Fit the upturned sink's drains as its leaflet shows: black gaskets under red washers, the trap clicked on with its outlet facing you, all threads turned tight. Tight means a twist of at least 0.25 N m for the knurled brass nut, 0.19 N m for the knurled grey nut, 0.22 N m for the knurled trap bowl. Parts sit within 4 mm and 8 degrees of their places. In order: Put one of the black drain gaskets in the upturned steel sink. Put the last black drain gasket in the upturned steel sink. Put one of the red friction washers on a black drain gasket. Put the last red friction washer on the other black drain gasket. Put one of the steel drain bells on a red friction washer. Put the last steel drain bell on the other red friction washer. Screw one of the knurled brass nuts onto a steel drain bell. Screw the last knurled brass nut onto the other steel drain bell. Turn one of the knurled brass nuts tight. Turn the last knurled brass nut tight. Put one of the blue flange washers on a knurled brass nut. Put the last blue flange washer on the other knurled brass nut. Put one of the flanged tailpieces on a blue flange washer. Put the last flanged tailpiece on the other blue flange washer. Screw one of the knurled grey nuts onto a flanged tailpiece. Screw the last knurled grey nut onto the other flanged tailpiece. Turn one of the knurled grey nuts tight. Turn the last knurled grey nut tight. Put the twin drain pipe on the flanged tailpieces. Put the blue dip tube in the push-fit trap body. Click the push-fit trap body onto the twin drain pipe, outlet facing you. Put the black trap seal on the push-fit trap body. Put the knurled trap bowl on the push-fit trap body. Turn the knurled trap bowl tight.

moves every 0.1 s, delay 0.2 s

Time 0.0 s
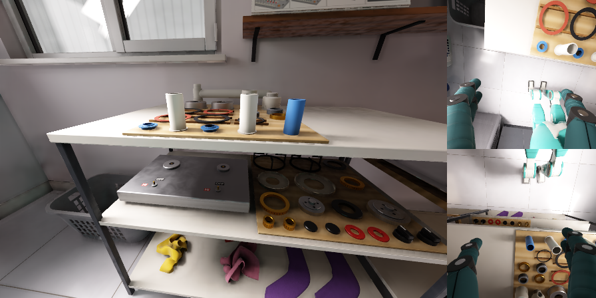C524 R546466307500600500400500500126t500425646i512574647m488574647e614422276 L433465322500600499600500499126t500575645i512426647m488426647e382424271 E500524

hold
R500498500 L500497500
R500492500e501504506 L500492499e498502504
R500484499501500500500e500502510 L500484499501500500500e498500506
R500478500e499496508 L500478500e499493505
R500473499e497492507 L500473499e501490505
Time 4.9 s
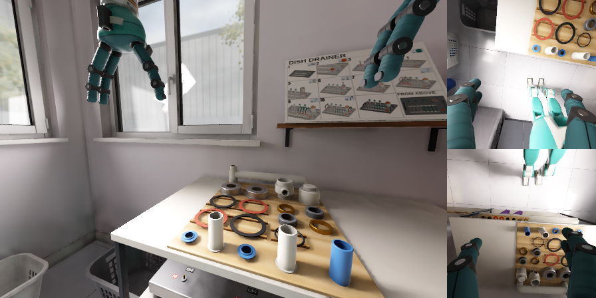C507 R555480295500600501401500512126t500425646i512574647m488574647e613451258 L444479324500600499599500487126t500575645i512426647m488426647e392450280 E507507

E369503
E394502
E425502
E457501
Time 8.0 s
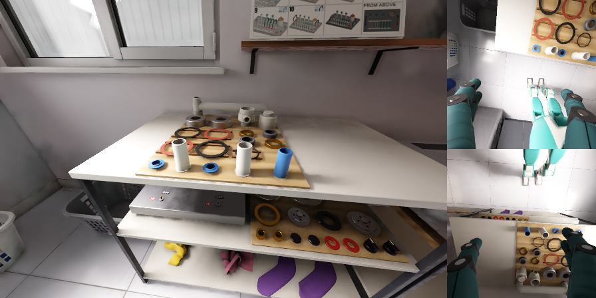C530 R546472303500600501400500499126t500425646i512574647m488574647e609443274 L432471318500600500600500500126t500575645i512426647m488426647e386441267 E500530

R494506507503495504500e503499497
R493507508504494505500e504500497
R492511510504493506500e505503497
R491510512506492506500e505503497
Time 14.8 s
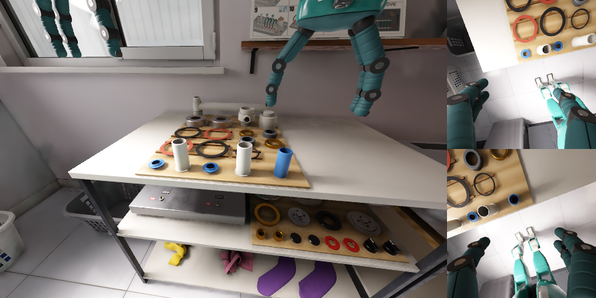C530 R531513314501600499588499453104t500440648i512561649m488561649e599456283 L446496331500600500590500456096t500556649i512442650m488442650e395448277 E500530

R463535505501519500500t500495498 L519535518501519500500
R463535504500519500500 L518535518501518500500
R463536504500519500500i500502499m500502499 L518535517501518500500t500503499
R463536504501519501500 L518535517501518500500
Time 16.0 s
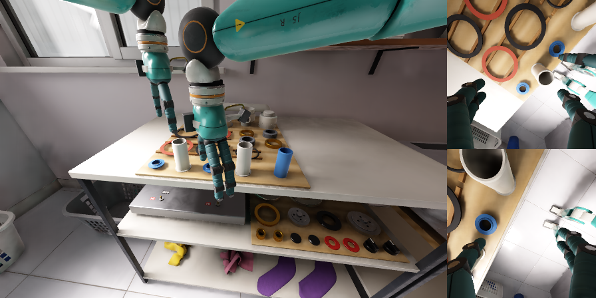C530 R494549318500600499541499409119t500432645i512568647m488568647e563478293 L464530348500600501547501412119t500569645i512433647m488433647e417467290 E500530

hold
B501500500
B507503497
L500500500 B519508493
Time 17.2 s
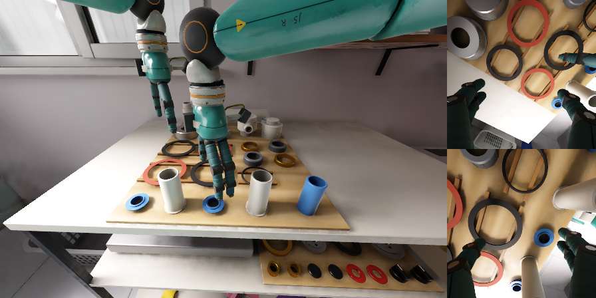C530 R494549318500600499541499409119t500432645i512568647m488568647e563478292 L464530348500600500547501412119t500569645i512433647m488433647e417467289 E500530

B514505495
hold
hold
hold
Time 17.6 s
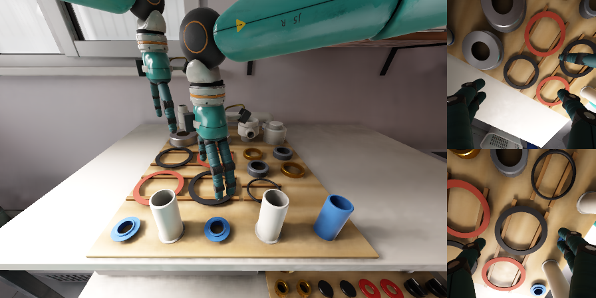C530 R494549318500600499541499409119t500432645i512568647m488568647e563478292 L464530348500600500547500412119t500569645i512433647m488433647e417467289 E500530

hold
hold
hold
hold
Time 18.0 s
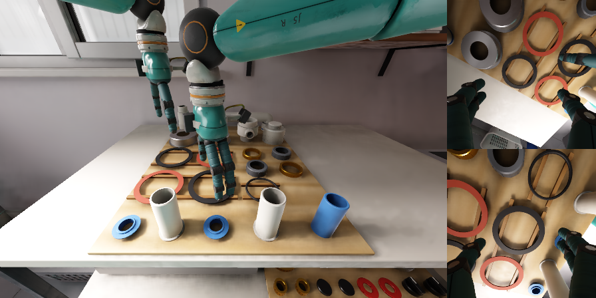C530 R494549318500600499541499409119t500432645i512568647m488568647e563478292 L464530348500600501547501412119t500569645i512433647m488433647e417467290 E500530

hold
hold
L500502500
L500511501
L500523501
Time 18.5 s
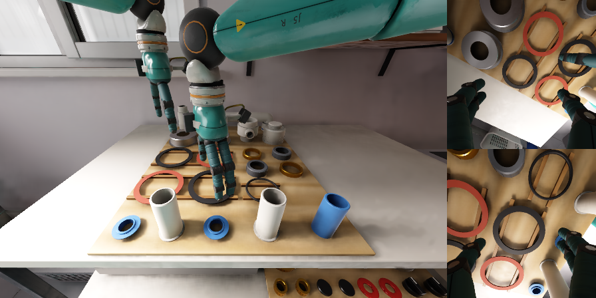C530 R494549318500600499541499409119t500432645i512568647m488568647e563478292 L464530348500600501547501412119t500569645i512433647m488433647e417467290 E500530

L500535501
L500540502
L501534502
L501523501
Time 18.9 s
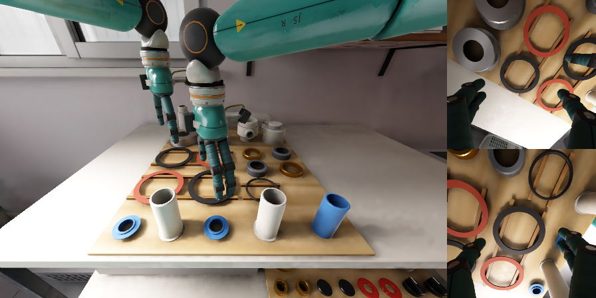C530 R494549318500600499541499409119t500432645i512568647m488568647e563478293 L464541349500600500547501412119t500569645i512433647m488433647e419474290 E500530

L500512500
hold
hold
hold
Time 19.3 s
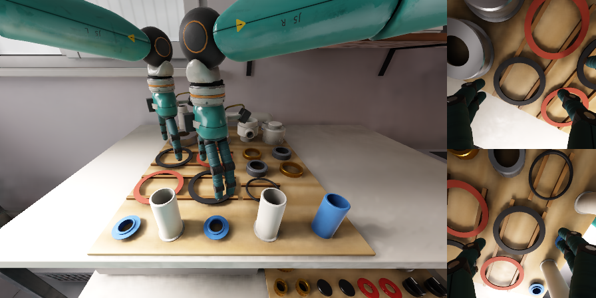C530 R494549318500600499541499409119t500432645i512568647m488568647e563478293 L464550349500600501547501412119t500569645i512433647m488433647e421477290 E500530

hold
R499507501 L499507501
R498514502 L497514502
R499516502 L497517502
R499514502 L499515501
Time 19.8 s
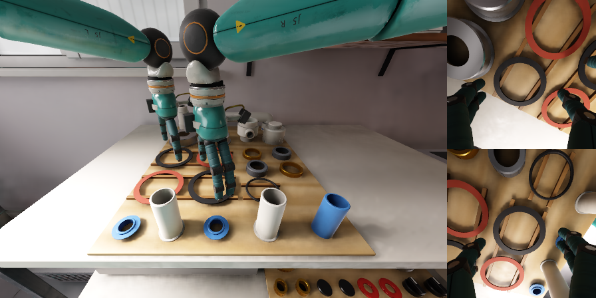C530 R493550319500600499541499409119t500432645i512568647m488568647e562479292 L464551349500600501547501412119t500569645i512433647m488433647e421478290 E500530

R500513501 L500513500
R500511500 L500511500
R500506500 L500506500
hold
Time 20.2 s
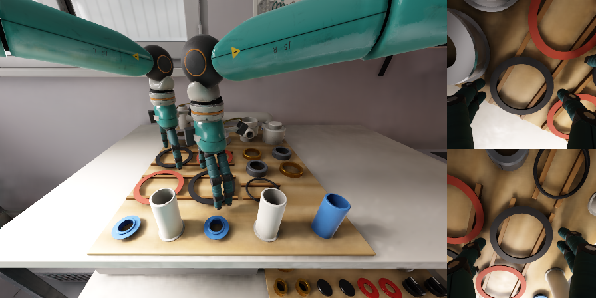C530 R493556319500600499541499409119t500432645i512568647m488568647e561482292 L463558350500600501547501412119t500569645i512433647m488433647e422481289 E500530

L500500500
hold
Rt500506500i500496500m500496500 Lt500494500i500504500m500504500
Ri500495500m500495500 Lt500493500i500505500m500505500
Rt500505500
Rt500502500i500496500m500496500 Li500504500m500504500
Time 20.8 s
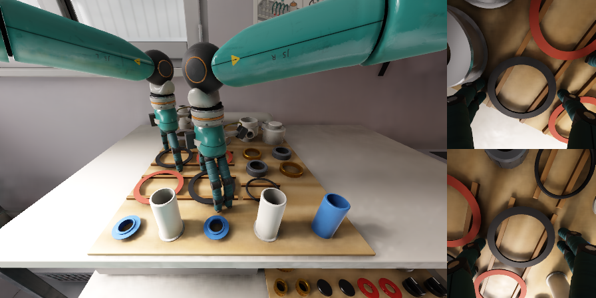C530 R493558319500600499541499409117t500433645i512567647m488567647e561483292 L463559350500600501547501412117t500568645i512434647m488434647e423482289 E500530

Ri500496500m500496500 Lt500503500i500505500m500505500
Rt500498500i500499500m500499500 Lt500501501i500501500m500501500
Rt500500501
Lt500496500i500502500m500501500
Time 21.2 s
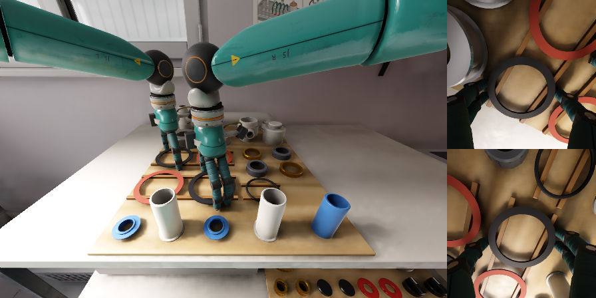C530 R493558319500600499541499409107t500437645i512561647m488561647e561483292 L463559350500600501547501412107t500563645i512439647m488439647e423482289 E500530

Rt500503500i500498500m500498500
Lt500497500
Rt500502500 Lm500502500
R500499500t500502500i500498500m500498500 L500499500t500498500i500502500m500502500
R500493500 L500492500
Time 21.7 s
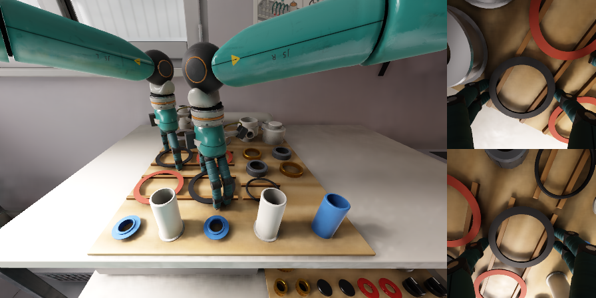C530 R493558319500600499541499409105t500438645i512560647m488560647e561483292 L463559350500600501547501412104t500562646i512441647m488441647e423482289 E500530

R502486501t500502500i500498500m500498500 L502484499t500498500i500502500m500502500
R511486504t500502500 L509479496t500498500i500502500m500502500
R522490508i500498500m500498500 L517479493i500502500m500502500
R534494513t500502500m500498500 L520482492t500497500i500503500m500502500
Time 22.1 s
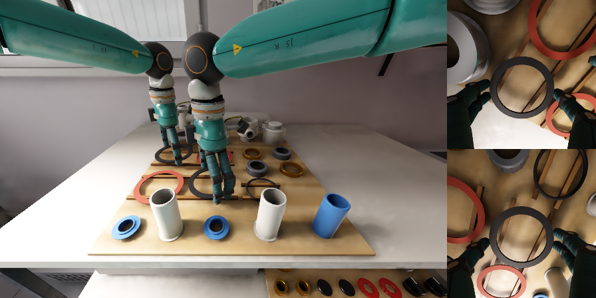C530 R494554320500600499541499409103t500439645i512559647m488559647e561481292 L464555349500600501547501412101t500560645i512442646m488442647e422480289 E500530

R543496517i500498500m500498500 L519486493
R546498518t500502500i500498500m500498500 L512492496m500502500
R547498518t500502500m500498500
R547498518i500498500
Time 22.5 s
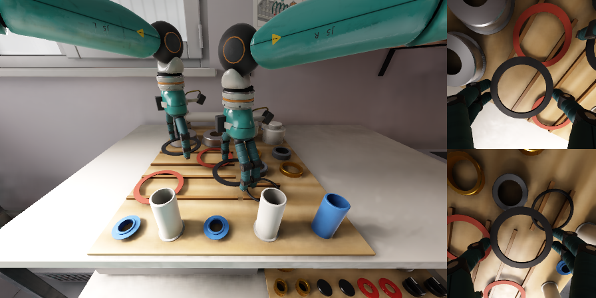C530 R510552326500600499541499409100t500440645i512557646m488558646e572479291 L472548346500600501547501412097t500558645i512444646m488444646e423476290 E500530

R548497519m500498500 Lm500502500
R548497519500500499500
R548497518 Li500502500
R547497518t500502500 Lt500498500
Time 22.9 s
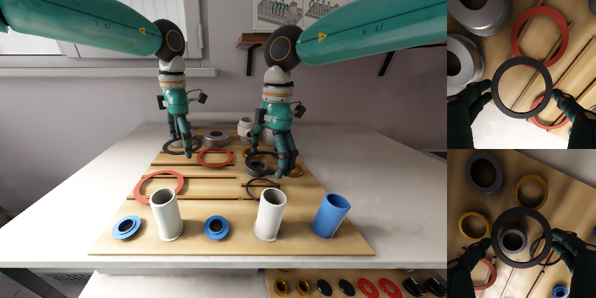C530 R530551334500600499541499409098t500441645i512556646m488557646e586477288 L472548346500600501547501412096t500558645i512444646m488445646e423476291 E500530

R547497519i500499500
R546498518
R544498517
R535498514
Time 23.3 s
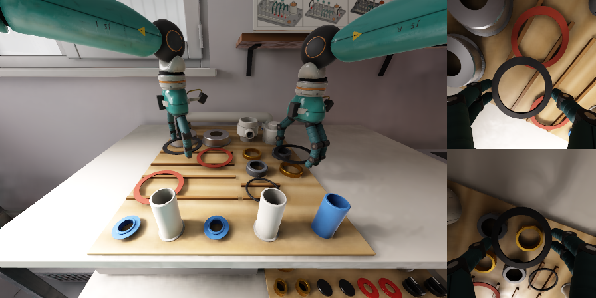C530 R551549342500600499541499409096t500442645i512556646m488556646e595475285 L472548346500600501547501412095t500557645i512445646m488445646e423476291 E500530

R524498509
R512499504
hold
hold
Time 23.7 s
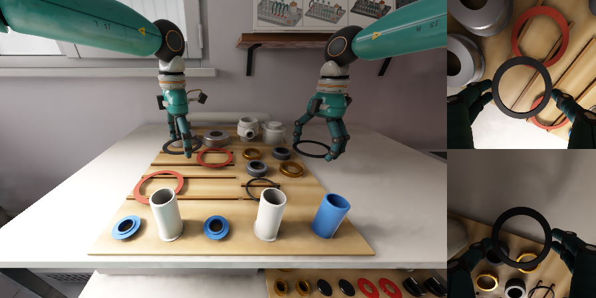C530 R565549348500600499541499409096t500443645i512556646m488556646e599475283 L472548346500600501547501412094t500557645i512445646m488445646e423476291 E500530

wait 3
B500499500
B500497500
B500496500
B500494500
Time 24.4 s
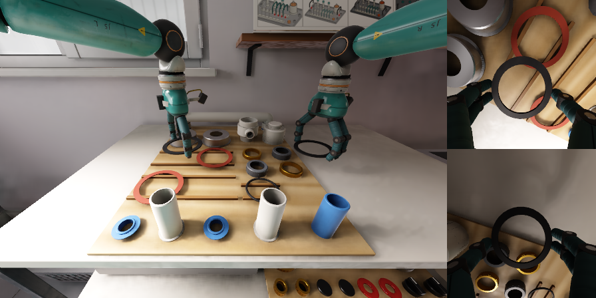C530 R565548348501600499541499409096t500443645i512556646m488556646e599475283 L472548346500600501547501412094t500557645i512445646m488445646e423476291 E500530

B500493500
B500492500
B500490500
B500489500
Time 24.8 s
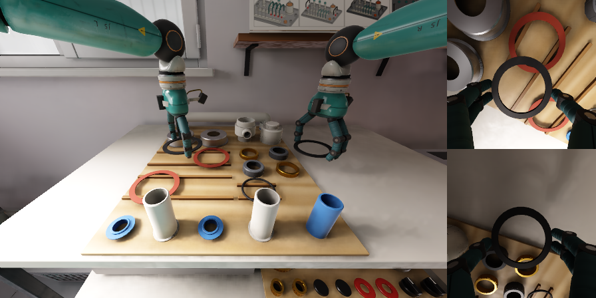C530 R565549348501600499541499409096t500443645i512556646m488556646e599475283 L472548346500600501547501412094t500557645i512445646m488445646e423476291 E500530

B500488500
B500486500
B500485500
B500484500
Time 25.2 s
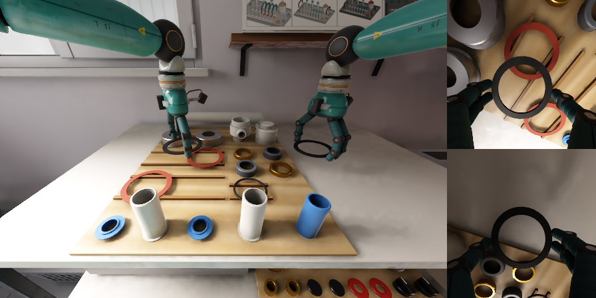C530 R565548348501600499541499409096t500443645i512556646m488556646e599475283 L472548346500600501547501412094t500557645i512445646m488445646e423476291 E500530

B500482500
B500481500
B500480500
B500479500
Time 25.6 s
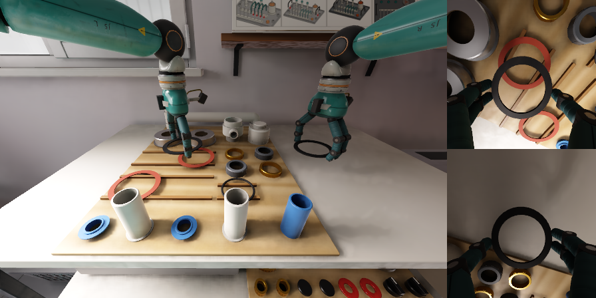C530 R565548348501600499541499409096t500443645i512556646m488556646e598475283 L472548346500600501547501412094t500557645i512445646m488445646e422476291 E500530

B500477500
B501476499
B501475499
B500474500
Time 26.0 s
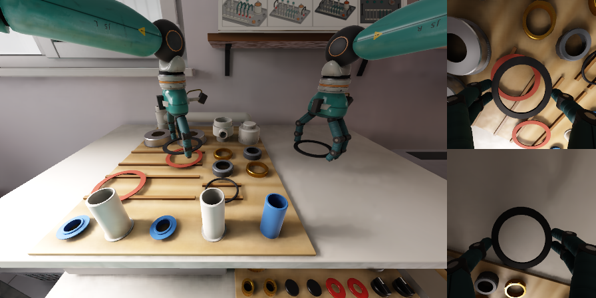C530 R565548348501600499541499409096t500443645i512556646m488556646e598475283 L472548346500600501547501412094t500557645i512445646m488445646e422476291 E500530

B500473500
R500500500 B500472500
B500471500
B500470500
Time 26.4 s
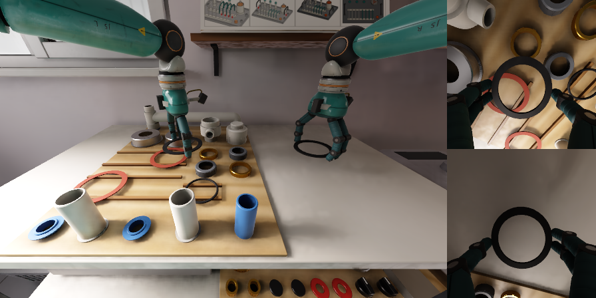C530 R565548348501600499541499409096t500443645i512556646m488556646e598475283 L472548346500600501547501412094t500557645i512445646m488445646e422476291 E500530

B500469500
B500468500
B500468500
B501467500
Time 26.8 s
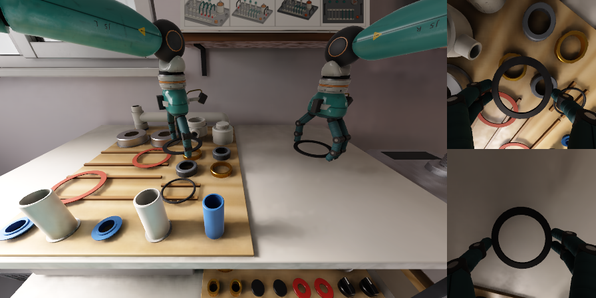C530 R565549348501600499541499409096t500443645i512556646m488556646e597475283 L472548346500600501547501412094t500557645i512445646m488445646e422476291 E500530

B501466499
B500465499
B500464500
B500463500
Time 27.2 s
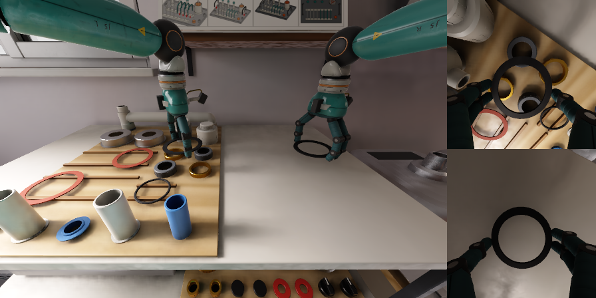C530 R565549348501600499541499409096t500443645i512556646m488556646e599475283 L472548346500600501547501412094t500557645i512445646m488445646e423476290 E500530

B500462500
B500462500
B501462500
B501462500
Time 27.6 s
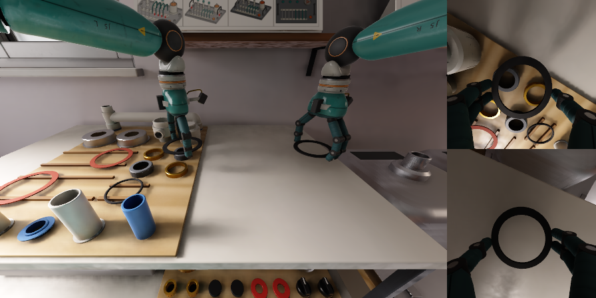C530 R565549348501600499541499409096t500443645i512556646m488556646e599475283 L472548346500600501547501412094t500557645i512445646m488445646e423476291 E500530

B500461500
B500460500
B500460499
B500460499
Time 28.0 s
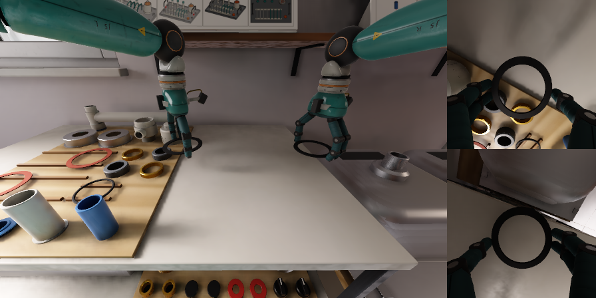C530 R565549348501600499541499409096t500443645i512556646m488556646e599475283 L472548346500600501547501412094t500557645i512445646m488445646e423476291 E500530

B500460500
B501459500
B501459500
B500459500
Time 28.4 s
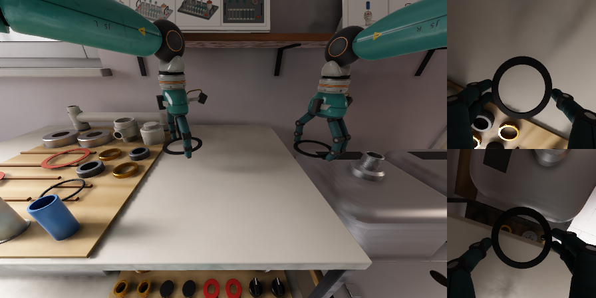C530 R565549348501600499541499409096t500443645i512556646m488556646e599475283 L472548346500600501547501412094t500557645i512445646m488445646e423476291 E500530

B500459500
B500459500
B500459499
B500459499
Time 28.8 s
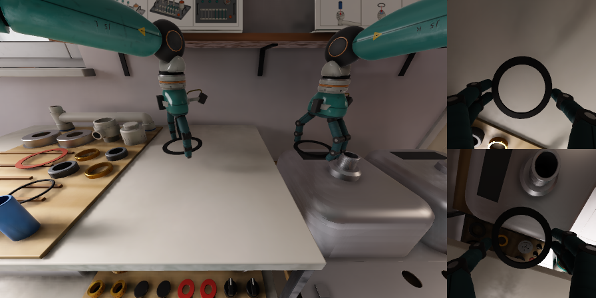C530 R565549348501600499541499409096t500443645i512556646m488556646e599475283 L472548346500600501547501412094t500557645i512445646m488445646e423476291 E500530

B501459500
B501459500
B500460500
B500460500
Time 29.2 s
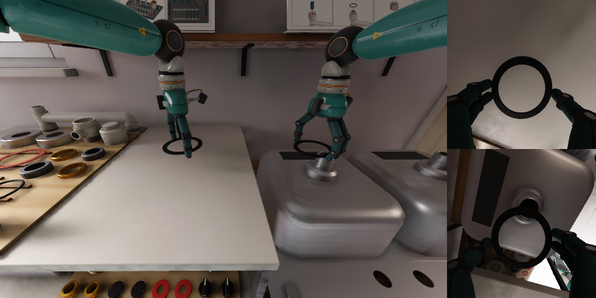C530 R565549348501600499541499409096t500443645i512556646m488556646e597475283 L472548346500600501547501412094t500557645i512445646m488445646e421476291 E500530

B500460500
B500460500
B500461500
B501462499
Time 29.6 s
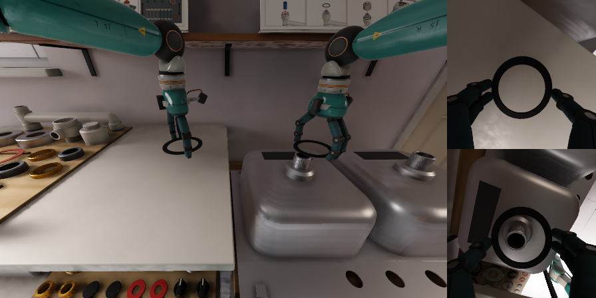C530 R565549348501600499541499409096t500443645i512556646m488556646e597475283 L472548346500600501547501412094t500557645i512445646m488445646e421476291 E500530

B501462499
B500462500
B500463500
B500464500
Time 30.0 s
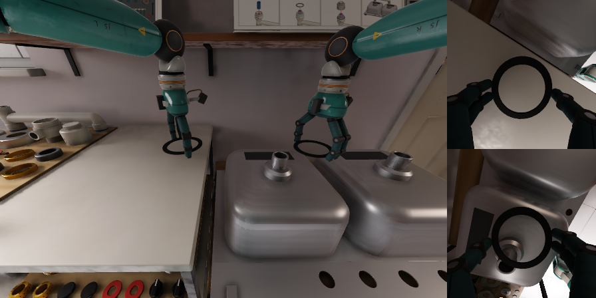C530 R565549348501600499541499409096t500443645i512556646m488556646e599475283 L472548346500600501547501412094t500557645i512445646m488445646e423476290 E500530

B500464500
B500465500
B500466500
B501466500
